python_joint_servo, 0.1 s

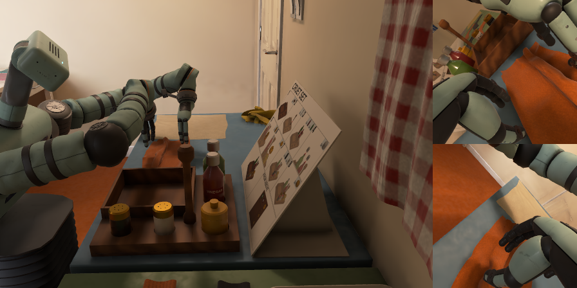R joints 127 27 -70 90 118 -70 24, 476 183 64, 0 0 -100, 4 100 0, 39, tips 13 13 104, 18 65 106, 3 65 105. L joints 93 73 -41 92 149 -101 -12, 589 202 64, 0 0 -100, -3 100 0, 40, tips 13 -13 104, 18 -66 105, 4 -66 105. Torso joints 45. Base. Camera 693 -913 482, 0 93 -37, 100 -1 -2
right.servo_j([2.211, 0.473, -1.217, 1.565, 2.064, -1.220, 0.415])
right.gripper.move(0.039)
right.move_thumb(0.013, 0.013, 0.104)
right.move_index(0.018, 0.065, 0.106)
right.move_middle(0.003, 0.065, 0.105)
left.servo_j([1.631, 1.276, -0.722, 1.609, 2.600, -1.770, -0.214])
left.gripper.move(0.040)
left.move_thumb(0.013, -0.013, 0.104)
left.move_index(0.018, -0.066, 0.105)
left.move_middle(0.004, -0.066, 0.105)
torso.move(0.045)
base.move(0.000, 0.000, 0.000)

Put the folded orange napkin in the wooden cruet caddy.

right.servo_j([2.208, 0.473, -1.215, 1.565, 2.065, -1.220, 0.409])
right.gripper.move(0.040)
right.move_middle(0.003, 0.066, 0.105)
left.servo_j([1.631, 1.277, -0.722, 1.610, 2.599, -1.769, -0.214])
